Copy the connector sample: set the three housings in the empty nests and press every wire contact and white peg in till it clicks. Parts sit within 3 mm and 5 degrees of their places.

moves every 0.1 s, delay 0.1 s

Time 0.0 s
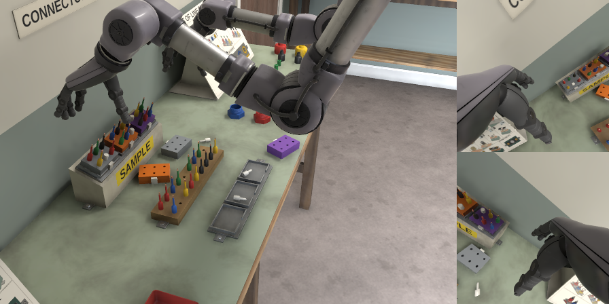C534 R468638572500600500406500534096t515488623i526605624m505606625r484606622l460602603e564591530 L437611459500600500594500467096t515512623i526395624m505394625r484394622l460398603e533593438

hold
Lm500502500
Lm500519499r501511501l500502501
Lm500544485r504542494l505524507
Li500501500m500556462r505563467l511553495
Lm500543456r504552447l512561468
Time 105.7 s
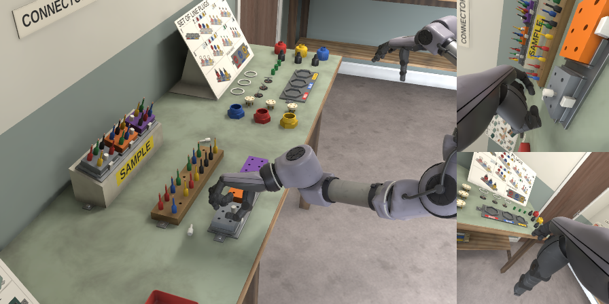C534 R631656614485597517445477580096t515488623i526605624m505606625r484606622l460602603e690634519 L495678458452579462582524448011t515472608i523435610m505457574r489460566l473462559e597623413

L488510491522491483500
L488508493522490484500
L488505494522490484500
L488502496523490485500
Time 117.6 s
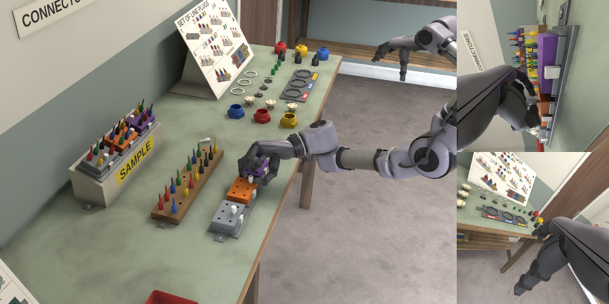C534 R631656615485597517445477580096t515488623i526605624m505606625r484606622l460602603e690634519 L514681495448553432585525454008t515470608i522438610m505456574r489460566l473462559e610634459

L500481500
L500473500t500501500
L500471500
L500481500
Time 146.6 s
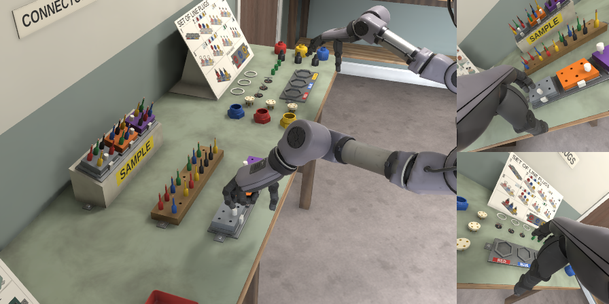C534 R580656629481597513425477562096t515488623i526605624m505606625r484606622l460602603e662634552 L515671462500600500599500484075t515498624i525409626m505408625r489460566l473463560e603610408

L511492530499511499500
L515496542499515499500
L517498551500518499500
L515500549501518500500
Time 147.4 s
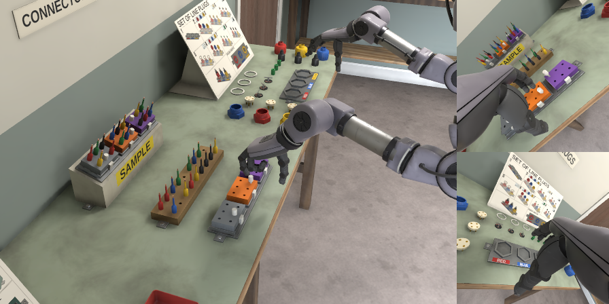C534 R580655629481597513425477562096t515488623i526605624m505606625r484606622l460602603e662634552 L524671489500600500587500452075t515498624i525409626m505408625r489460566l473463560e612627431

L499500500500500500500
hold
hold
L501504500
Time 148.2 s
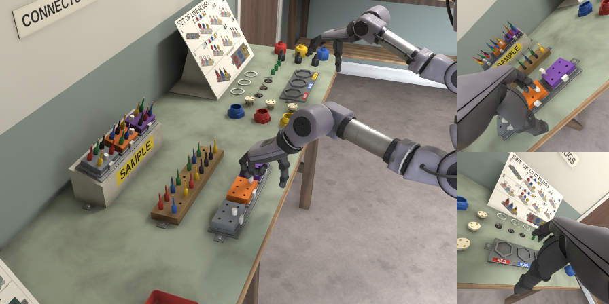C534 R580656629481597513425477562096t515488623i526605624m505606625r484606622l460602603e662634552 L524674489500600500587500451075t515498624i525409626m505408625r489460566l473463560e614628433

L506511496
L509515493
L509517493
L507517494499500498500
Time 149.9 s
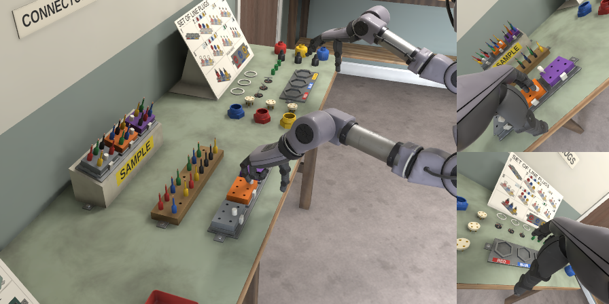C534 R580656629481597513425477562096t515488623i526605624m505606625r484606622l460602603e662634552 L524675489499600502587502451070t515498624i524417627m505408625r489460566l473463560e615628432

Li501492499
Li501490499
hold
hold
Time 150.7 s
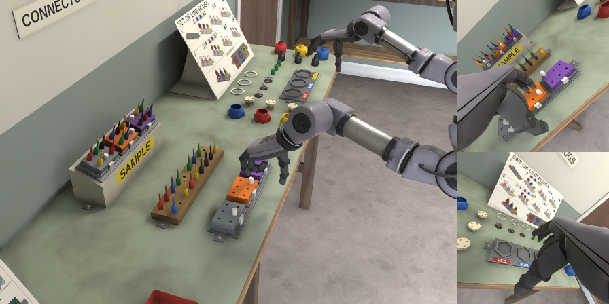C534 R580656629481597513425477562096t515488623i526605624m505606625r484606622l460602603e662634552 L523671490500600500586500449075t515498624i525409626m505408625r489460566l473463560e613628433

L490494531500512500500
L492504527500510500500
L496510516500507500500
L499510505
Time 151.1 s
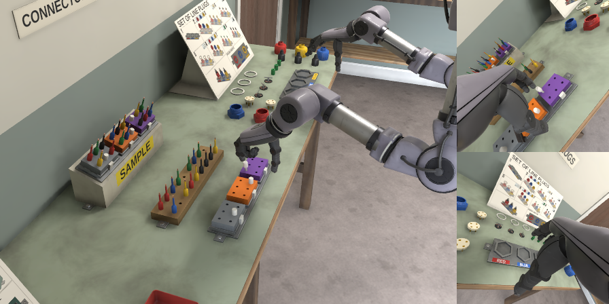C534 R580655630481597513425477562096t515488623i526605624m505606625r484606622l460602603e662634552 L520670500500600500578500438075t515498624i525408626m505408625r489460566l473463560e608631443

hold
hold
hold
L500503500
L500507500500500501500
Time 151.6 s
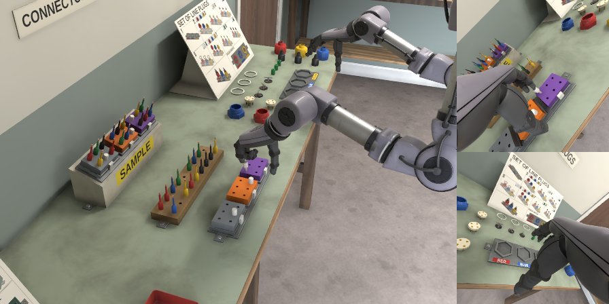C534 R580656629481597513425477562096t515488623i526605624m505606625r484606622l460602603e662634552 L520671501500600500577500436075t515498624i525408626m505408625r489460566l473463560e608632445

L500509500
L500510499
L503512497
L507515494i500502500
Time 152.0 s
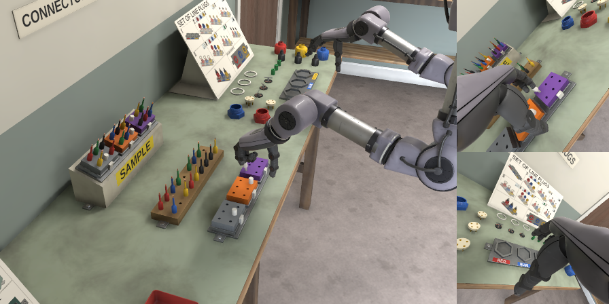C534 R580655629481597513425477562096t515488623i526605624m505606625r484606622l460602603e662633552 L519674501499600501577501436076t515498624i525407625m505408625r489460566l473463560e608632446

L510519492
L511521491i499509501
L511522491i499515502
L510523491i498520503
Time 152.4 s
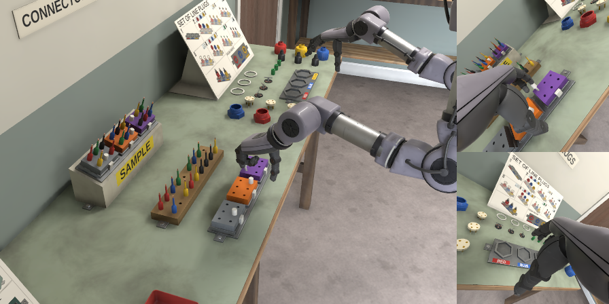C534 R580655630481597513425477562096t515488623i526605624m505606625r484606622l460602603e662633552 L520676501495600504577506436082t515498624i526393622m505408625r489460566l473463560e612631443

L507521493i497525504
L504518496i498523504
Li498524503
Li498524503
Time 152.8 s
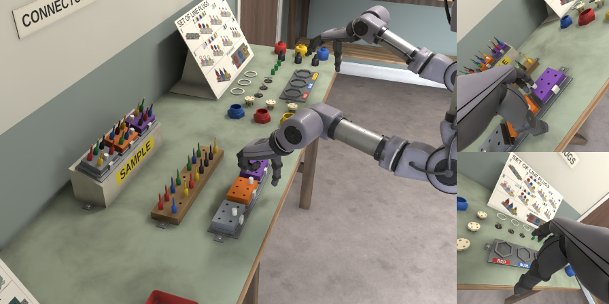C534 R580655630481597513425477562096t515488623i526605624m505606625r484606622l460602603e662633552 L521679500495600504577507436079t515498624i525400623m505408625r489460566l473463560e612631443

Li498523502
Li498524502
Li498525502
L508517493i498525502
L508518493i498526501
hold
Li498526500
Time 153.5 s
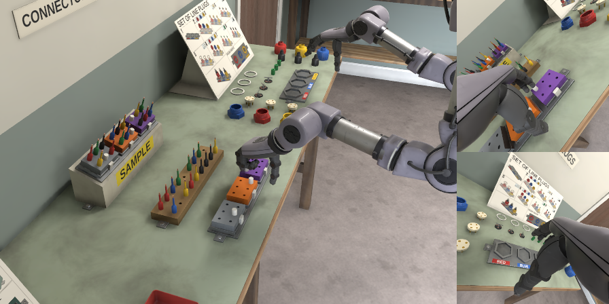C534 R579655630481597513425477562096t515488623i526605624m505606625r484606622l460602603e662633552 L520678501494600505577508436076t515498624i525406625m505408625r489460566l473463560e612631443

hold
Li498526500
L509517492i497527500
L506510494
L502502497
L500492498i497527499
L500484499
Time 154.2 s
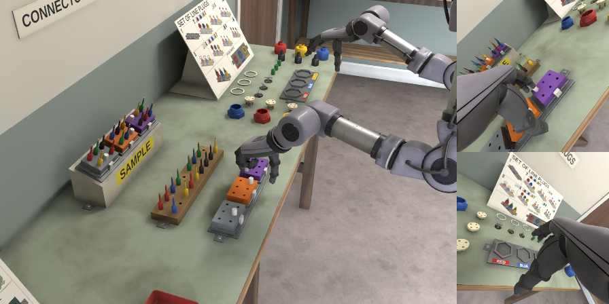C534 R580655630481597513425477562096t515488623i526605624m505606625r484606622l460602603e662634552 L520678502496600504577506436075t515498624i525408626m505408625r489460566l473463560e611632444

L501487498
Li499513498
Li500504499
Li500498500
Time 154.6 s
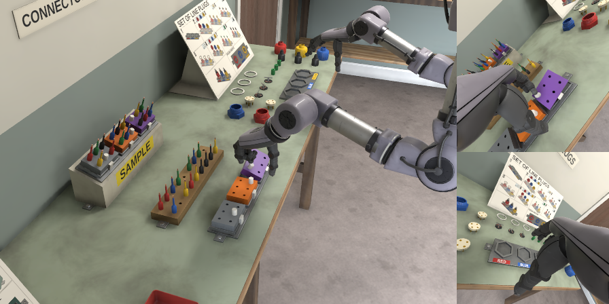C534 R580655629481597513425477562096t515488623i526605624m505606625r484606622l460602603e662634552 L519672501498600501577502436066t515498624i523427625m505408625r489460566l473463560e608632445

Li501494501
Li501492501
Lt500497500i500505499m500501500
L496499499499499500500t500493500i500502499m500505500
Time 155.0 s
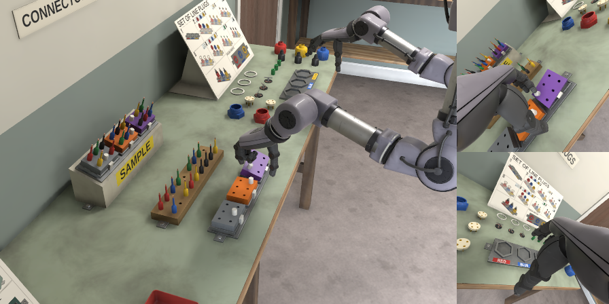C534 R580655629481597513425477562096t515488623i526605624m505606625r484606622l460602603e662634552 L519673501499600500577501436069t515498624i523420626m505408625r489460566l473463560e608632445

L490496499498497500500t500490500i500500499m500508500
L484495499497495500500t500489500m500510500
L479494500497493501500t500489500m500511500
L475494501497492502500t500489500m500511500
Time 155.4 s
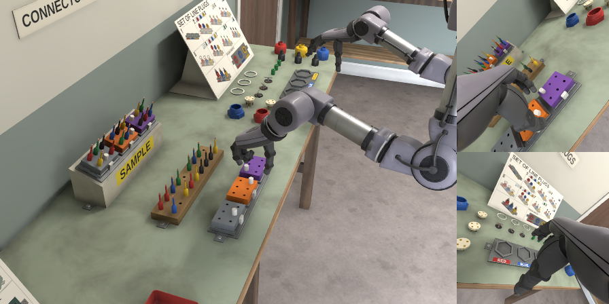C534 R580656629481597513425477562096t515488623i526605624m505606625r484606622l460602603e662634552 L516672501499600498580499439056t515489624i523420625m505416625r489460566l473463560e605632447

L471495500496491502500t500489500m500511500
L467495500495489502500t500490500m500511500
L464495501495488502500t500491500m500511500
L464495502495487503500t500492500m500505500
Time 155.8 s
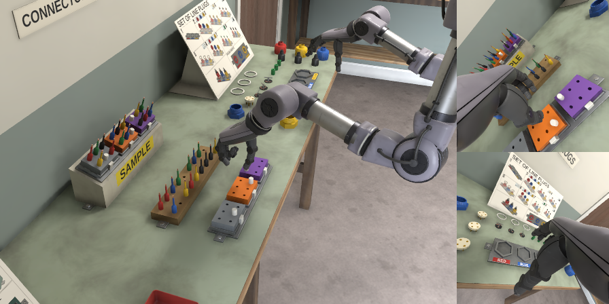C534 R580656629481597513425477562096t515488623i526605624m505606625r484606622l460602603e662634552 L505669500498600493587498450037t515476624i524419625m505429625r489460566l473463560e597633455

L465495503495487503500t500498500m500505500
L466495504495488503500t500498500
L467497504495488503500t500496498i500504500m500504498r500500499l500500499
L473501504496490503500t500502500i500501500m500501500l500499500
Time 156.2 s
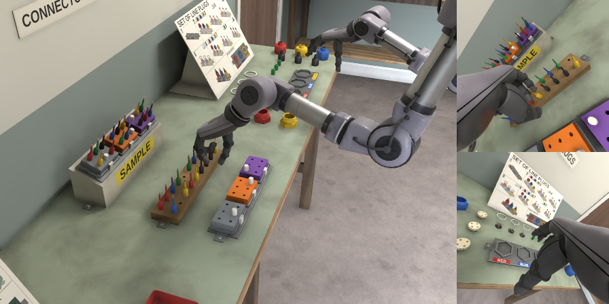C534 R580656629481597513425477562096t515488623i526605624m505606625r484606622l460602603e662634552 L490667501497599485594498467028t515470624i524419625m505437626r489460566l473463560e587631466

L481505504497493502500t500499500i500504500
L489509503498496502500i499506500
L493513502498497502500i499509500r500500501
L497518501i499511501l500501500
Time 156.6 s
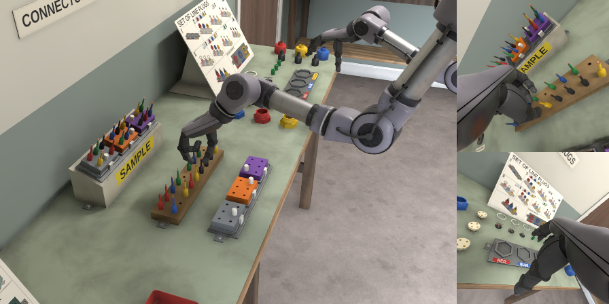C534 R580655629481597513425477562096t515488623i526605624m505606625r484606622l460602603e662634552 L481669502496598481597500477024t515469624i523423625m505437625r489460565l473462560e581628474

L499522501i499511500
L500522500t501489497i500504499m500506497r500500499l500500499
L500521499t500502501i500501500m500500499r500500499l500500499
L500513500t500499500i500502500m500501500l500499500
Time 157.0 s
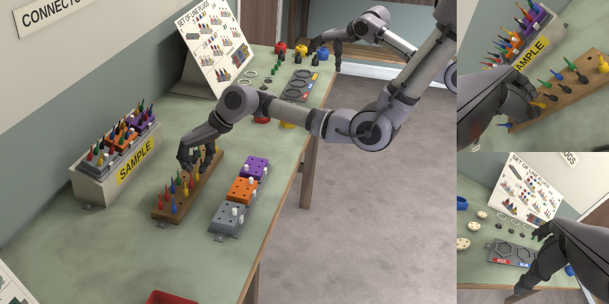C534 R580656629481597513425477562096t515488623i526605624m505606625r484606622l460602603e662634552 L480677503495598479598500479015t515467624i522436625m505439625r489460566l473463559e581628476

L500506500t501490496i499510498m500505498r500500498l500500499
L500501500t499502501i500501500m500498501r500500501l500500501
Lt499504501i500500501r500500501
Lt499508502i500497501
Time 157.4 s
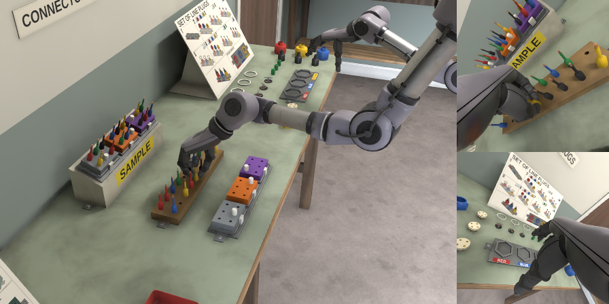C534 R580656629481597513425477562096t515488623i526605624m505606625r484606622l460602603e662634552 L480680503495598479598501479009t516464623i522439625m505440624r489460565l473462559e581628476

hold
Lt500501500i500502499
Lt500495500i500505500m500504500
Lm500505500
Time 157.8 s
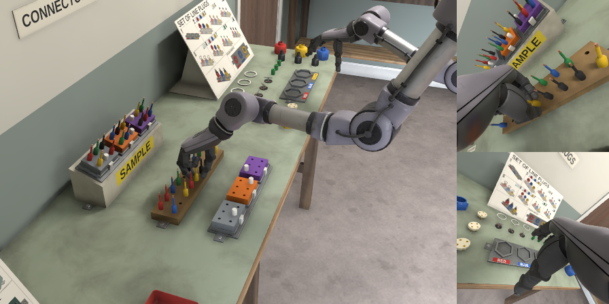C534 R580656629481597513425477562096t515488623i526605624m505606625r484606622l460602603e662634552 L480680503495598479598501479016t515469624i522438625m505437625r489460566l473462560e581628476

Lt500495500i500504500m500505500
Lt500496500i499505500m500505500
Lt500501500i500505500m500505500
Lt500499500i500501500m500501500
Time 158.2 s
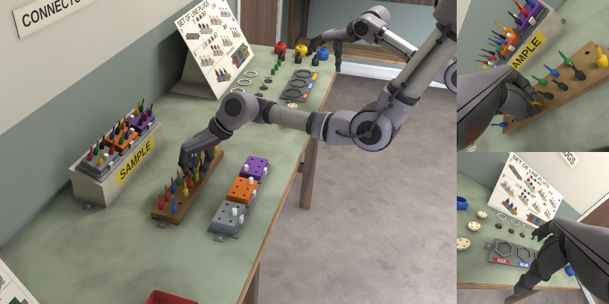C534 R580656629481597513425477562096t515488623i526605624m505606625r484606622l460602603e662634552 L480680503495598479598501479007t515465625i521443626m505443626r489460566l473462560e581628476

Lt502484494i500506497m500506496r500500498l500500498
Lt504470487i499511494m500511493r500500497
Lt505464482i499517492m500516491l500500497
Lt504467483m500516491r500500497
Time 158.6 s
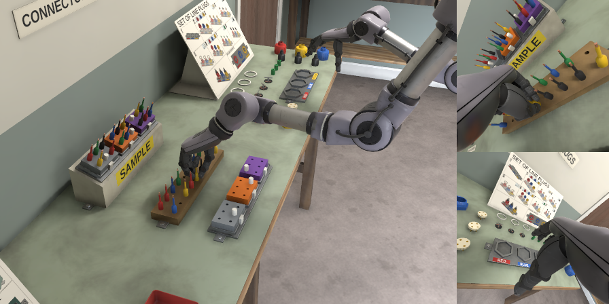C534 R580656629481597513425477562096t515488623i526605624m505606625r484606622l460602603e662634552 L480680503495598479598500479003t516462624i521444625m505444625r489460564l473462558e581628476

L500495500m500517491r500500497l500500498
L500487500i499517492l500500498
L500478499r500500497l500500498
L500472498
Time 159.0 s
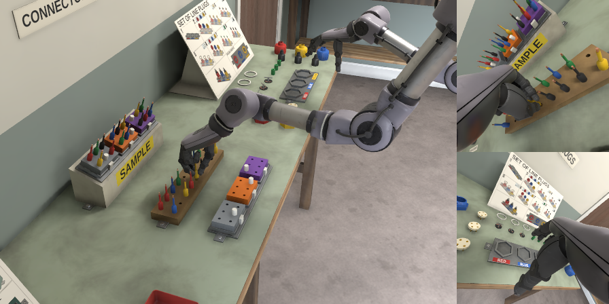C534 R580656629481597513425477562096t515488623i526605624m505606625r484606622l460602603e662634552 L480677503495598480598501479002t516461623i521444625m505444625r489460561l473462556e581628476

L505473486500496499500t503469484m500517490r500499497l500499498
L511478468501490498500
L519486451500484498500
L523492444500482498500r500499498l500499498
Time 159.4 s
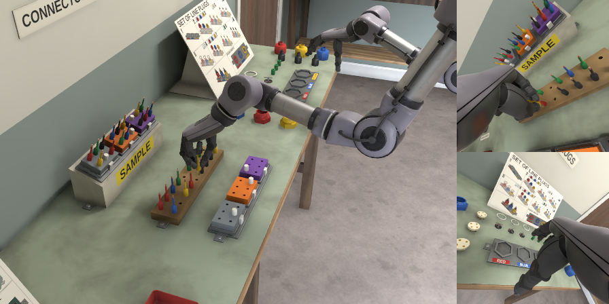C534 R580655630481597513425477562096t515488623i526605624m505606625r484606622l460602603e662634552 L483667494498598480599500487002t515461623i521444625m505443625r488459558l473461553e582629470

L526496445500482499500
L528497447500482500500
L529499449499482501500
L528501454499484501500
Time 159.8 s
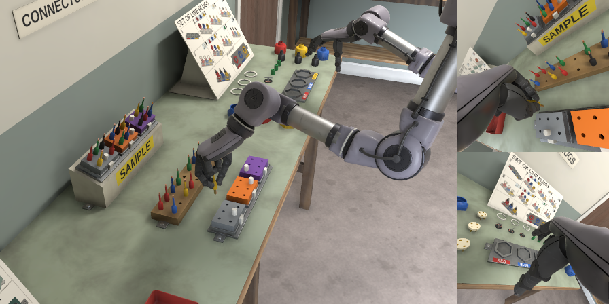C534 R580656629481597513425477562096t515488623i526605624m505606625r484606622l460602603e662634552 L494665472503598481599499513002t515461623i521444625m505443625r488458556l472461552e588629450

L521508466499488501500
L511516483499494500500
L503517496
L501511501
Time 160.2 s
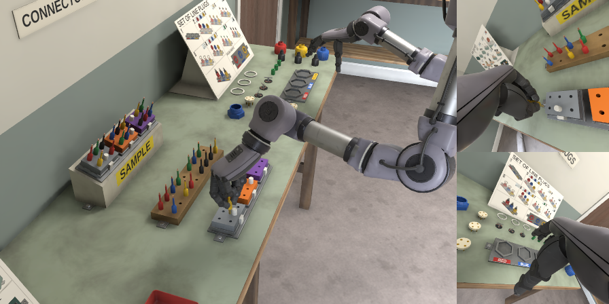C534 R580656629481597513425477562096t515488623i526605624m505606625r484606622l460602603e662634552 L502669461505598480596500527002t515461623i521444625m505443625r488458556l472461552e595627438

hold
hold
hold
hold
hold
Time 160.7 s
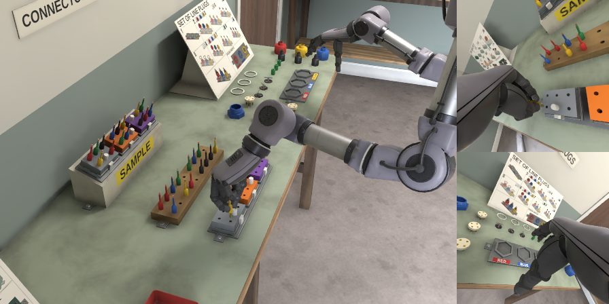C534 R580656629481597513425477562096t515488623i526605624m505606625r484606622l460602603e662634552 L502671461505598480596500527002t515461623i521444625m505443625r488458556l472461552e596628439

L500505500
L500509500
L500509500
L500507500
L500506500
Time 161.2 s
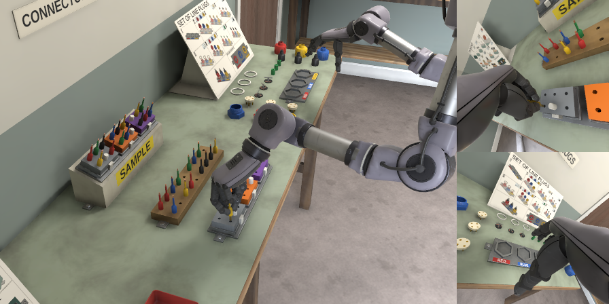C534 R580656629481597513425477562096t515488623i526605624m505606625r484606622l460602603e662634552 L502674461506598480596500527002t515461623i521444625m505443625r488458556l472461552e596628440

L500506500
hold
hold
hold
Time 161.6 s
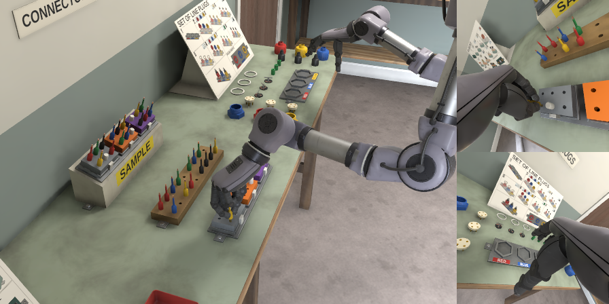C534 R580656629481597513425477562096t515488623i526605624m505606625r484606622l460602603e662634552 L502676461506598480596500527002t515461623i521444625m505443625r488458556l472461552e597629440

L500504500
L501509500
L503513500t503470485m500518490r500499500l500499499
L505514499
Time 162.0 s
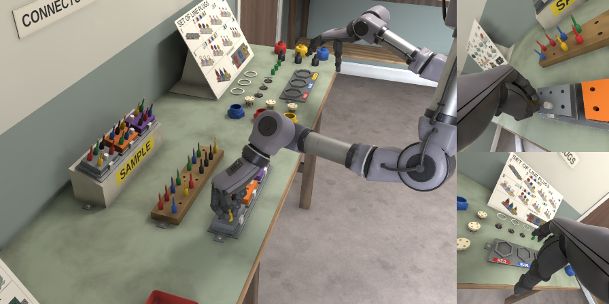C534 R580656629481597513425477562096t515488623i526605624m505606625r484606622l460602603e662634552 L502678461505598480596500527002t515461623i521445625m505443625r488458556l472461552e597629441

L506515499
L508519499
L508518499t505468483m500516491
hold
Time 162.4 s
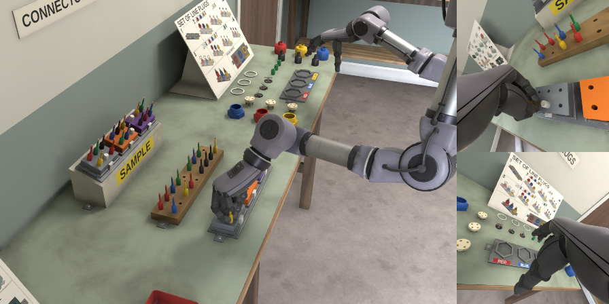C534 R579656629481597513425477562096t515488623i526605624m505606625r484606622l460602603e662633552 L502679461503598479596502526001t514462623i521446624m505444624r488457556l472460551e599629442

hold
hold
L503508499
L500500500
L499497500
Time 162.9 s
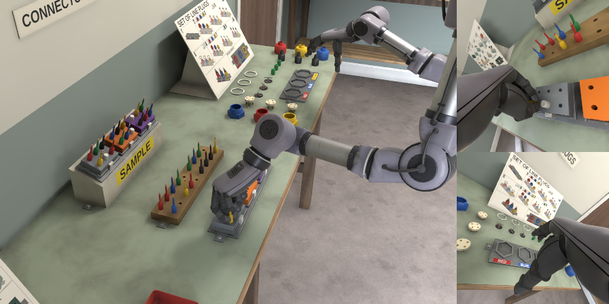C534 R580656629481597513425477562096t515488623i526605624m505606625r484606622l460602603e662634552 L502679461504598479596501526001t515461623i521446624m505444624r488457556l472460551e598630442

L499496500
hold
hold
hold
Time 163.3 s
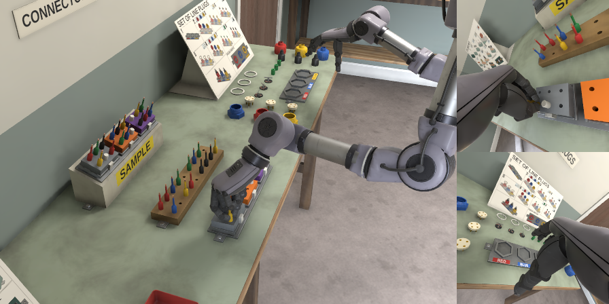C534 R580655629481597513425477562096t515488623i526605624m505606625r484606622l460602603e662634552 L502678461505598480596500527002t515461623i521446624m505443624r488457556l472460551e597629441

L500501500t503475489i499512495m500513494
L500503500t501491497i500504498m500504498
Lt500501500i500499500m500499500
hold
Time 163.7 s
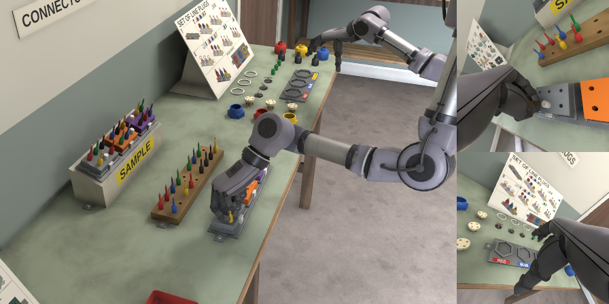C534 R580655629481597513425477562096t515488623i526605624m505606625r484606622l460602603e662634552 L502679461505598480596500527003t515462624i521445624m505443624r488457556l472460551e597629441

Li500499500m500499500
Lt500500499m500499500
Lt500502500i500497500m500497500
Lt500503500i500496500m500497500
L500499499t500503500m500497500
L500489499m500499500r500501502l500501502
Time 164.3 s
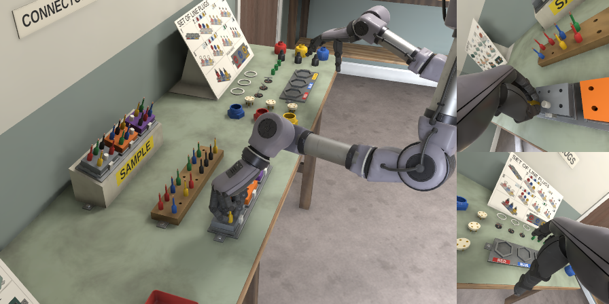C534 R580656629481597513425477562096t515488623i526605624m505606625r484606622l460602603e662634552 L502679461505598480596500527010t515465623i521442624m505439625r488457556l472460551e597629442

L500478500t500502500i500498500r500501505l501502505
L498469501t500501501i500498501r500501505l501503506
L493467503500503499500t500501501r500501505l500502505
L476473512500511498500r500501505l500500504
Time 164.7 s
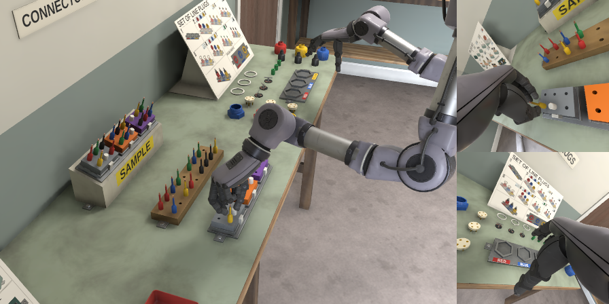C534 R580656629481597513425477562096t515488623i526605624m505606625r484606622l460602603e662634552 L502672461505598480596500527014t515468624i522439625m505438625r488458560l473462555e596628439

L458483522500519496500r500501505l500500503
L446493529500524497500
L442498531501527499500m500500501
L443504531501526501500
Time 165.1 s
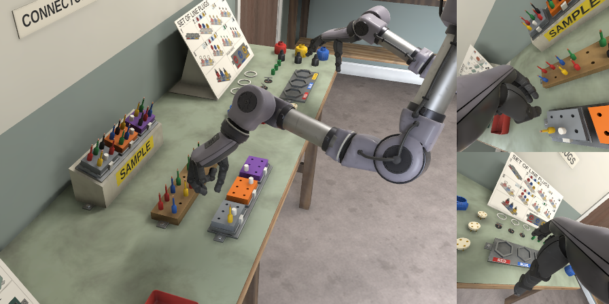C534 R580655629481597513425477562096t515488623i526605624m505606625r484606622l460602603e662634552 L487664468505598479600496504015t515468624i522438625m505438625r489460566l473463559e583626444

L447507530501524503500
L459515525501519504500
L475522515501512503500
L490527507
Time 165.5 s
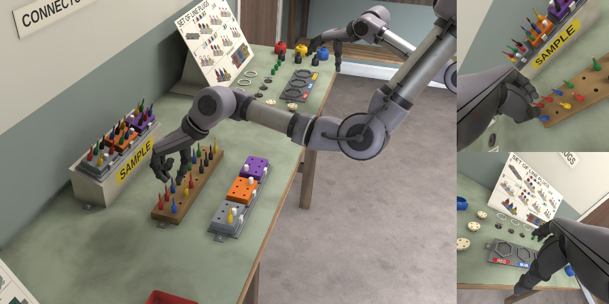C534 R580655629481597513425477562096t515488623i526605624m505606625r484606622l460602603e662634552 L466666480496598480596498472015t515468624i522438625m505438626r489460566l473463559e568621458

L498528503500502501500
L501526500
L501523500500500501500
L500514500
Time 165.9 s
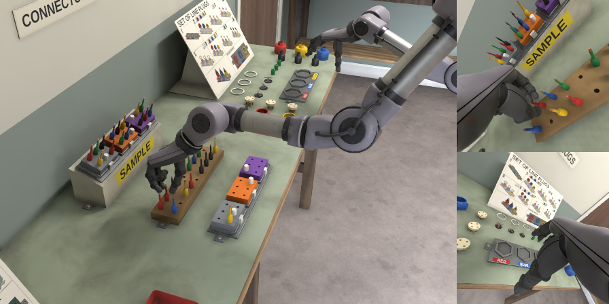C534 R580656629481597513425477562096t515488623i526605624m505606625r484606622l460602603e662634552 L463677482494598480594499467015t515468624i522438625m505438626r489460566l473463559e567621462

hold
hold
hold
Lt500498500i500502500m500503500
Lt500495500i500505500m500506500
